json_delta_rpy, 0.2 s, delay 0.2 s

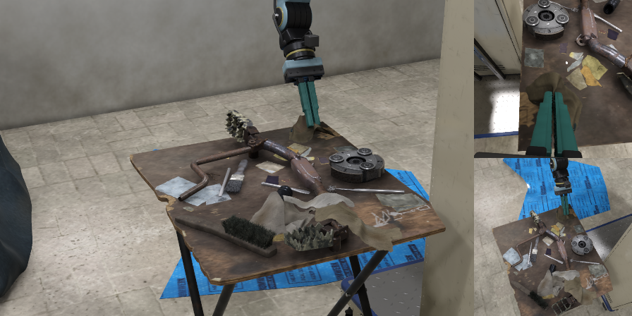R 489 -232 34, 9 63 -77, 99 -15 0, 3. Camera 1113 1072 638, -29 -85 -43, -94 34 -4

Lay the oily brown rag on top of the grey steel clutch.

{"arm": {"position": {"x": 1.8, "y": -0.2, "z": 4.0}, "grip": 0.07}}
